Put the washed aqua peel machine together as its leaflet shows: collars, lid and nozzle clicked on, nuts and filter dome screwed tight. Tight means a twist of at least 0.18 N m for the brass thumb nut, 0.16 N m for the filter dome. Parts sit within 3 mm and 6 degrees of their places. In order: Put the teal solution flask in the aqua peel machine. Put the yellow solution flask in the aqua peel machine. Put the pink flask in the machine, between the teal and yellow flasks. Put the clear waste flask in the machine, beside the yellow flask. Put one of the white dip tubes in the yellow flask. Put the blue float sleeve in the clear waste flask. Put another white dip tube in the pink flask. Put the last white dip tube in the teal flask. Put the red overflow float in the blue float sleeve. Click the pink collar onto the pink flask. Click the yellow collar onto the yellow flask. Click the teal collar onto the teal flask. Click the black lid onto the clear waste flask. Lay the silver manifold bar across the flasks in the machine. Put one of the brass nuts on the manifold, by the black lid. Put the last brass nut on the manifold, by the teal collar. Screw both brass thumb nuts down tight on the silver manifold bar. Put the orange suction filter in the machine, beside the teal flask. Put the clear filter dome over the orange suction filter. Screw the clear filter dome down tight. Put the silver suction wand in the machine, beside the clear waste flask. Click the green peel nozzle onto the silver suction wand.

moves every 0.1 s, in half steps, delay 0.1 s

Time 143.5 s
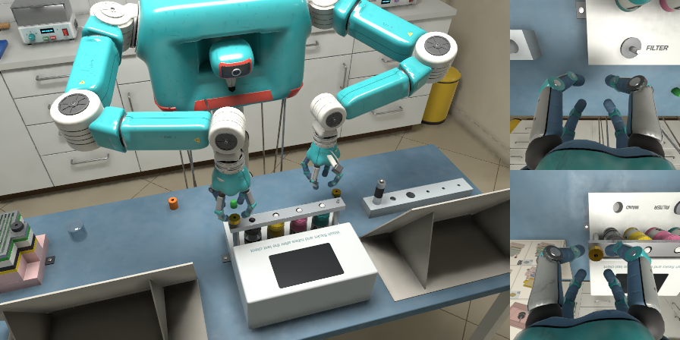C539 R485659410499600502586502449043t500472623i528500623m500529623r471500623e414605419 L541679455500600500449500414044t500528623i528500623m500472623r471500623e607605483

L553550545
L536546531
L519542515
L505530506
hold
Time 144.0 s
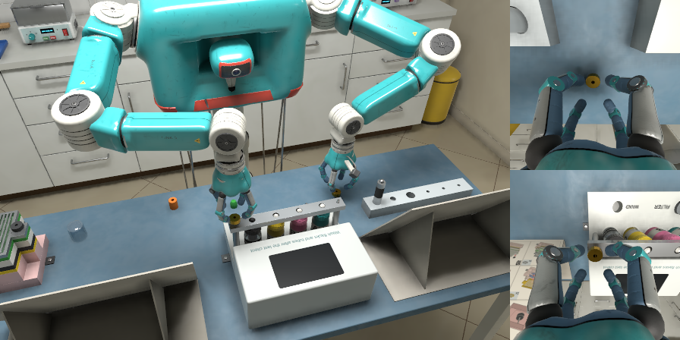C539 R486660410499600501586501449043t500472623i528500623m500529623r471500623e414605419 L555693467500600500449501414044t500528623i528500623m500472623r471500623e614609496

L499500503
hold
hold
L500510500
L502524499
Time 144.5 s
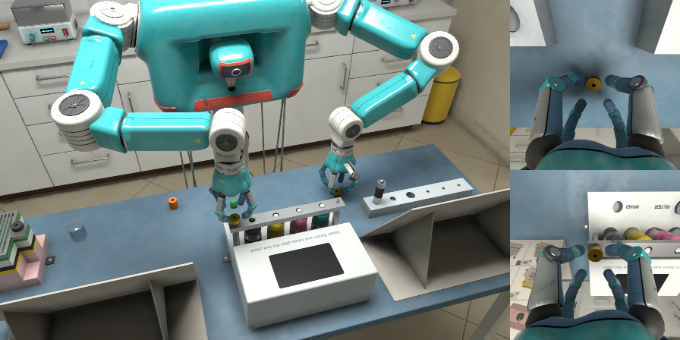C539 R485660410499600501586501449043t500472623i528500623m500529623r471500623e413605419 L555696467500600500449501414044t500528623i528500623m500472623r471500623e613610496

L503528501
L499522503
L498510501
hold
hold
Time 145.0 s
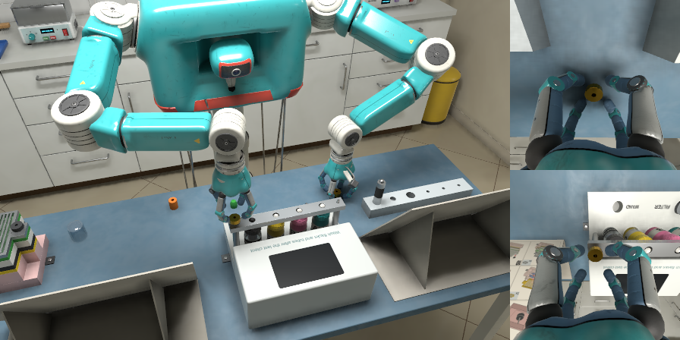C539 R485660410499600501586501449043t500472623i528500623m500529623r471500623e413605419 L556702467500600501449501414044t500528623i528500623m500472623r471500623e612614496

L501498502t500496500i496500500m500504500r504500500
Lt500489500i489500500m500511500r511500500
Lt500492498i488500496m500512496r513500496
Lt500498500i498500500m500502500r503500500
Lt500498499i498500499m500502499r503500499
Lt500486494i482500491m500518491r518500491
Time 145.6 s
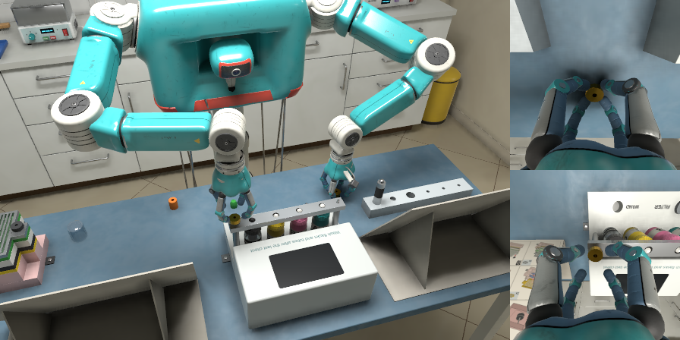C539 R485660410499600501586501449043t500472623i528500623m500529623r471500623e413605419 L556702467500600500449501414026t500520622i519500621m500481621r482500622e612614497

Lt500475485i466500477m500534477r534500476
Lt500473481i463500469m500537469r537500468
L498494501m500535470
L498480501m500535471r535500469e504484495
L500462500
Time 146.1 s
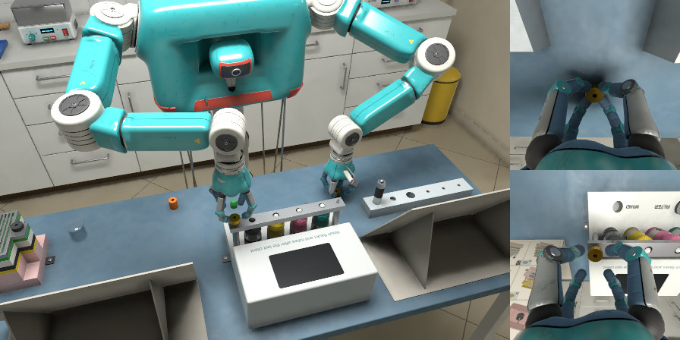C539 R485660410499600501586502449043t500472623i528500623m500529623r471500623e414605419 L556701467500600501449501414017t500515621i516500620m500485620r485500620e612614497

L498440496
L495422487
L492416468
L488420450
L484426434
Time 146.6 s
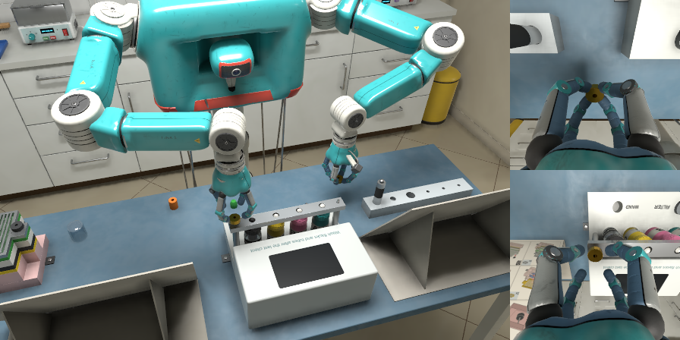C539 R485660410499600501586501449043t500472623i528500623m500529623r471500623e414605419 L555683462500600500449500414017t500515620i516500620m500485620r485500620e614604494

L484428425e477458451
L482430422e476464454
L482430422e472468456
L482436422
L483444423
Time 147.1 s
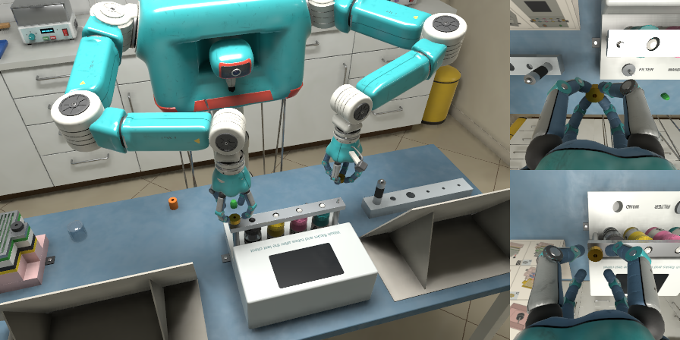C539 R485660410499600501586501449043t500472623i528500623m500529623r471500623e413605419 L550664441500600501449501414017t500515620i516500620m500485620r485500620e608594482

L484466434
L488488446
L492510468
L497522486
L500516496
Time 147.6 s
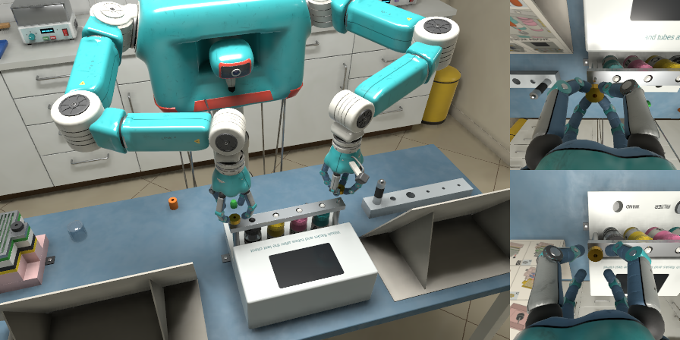C539 R485660410499600501586501449043t500472623i528500623m500529623r471500623e413605419 L547661426501600501449501414017t500515620i516500620m500485620r485500620e600592473

hold
hold
hold
L501504506497500504500
L502512508497500506500
L501514506
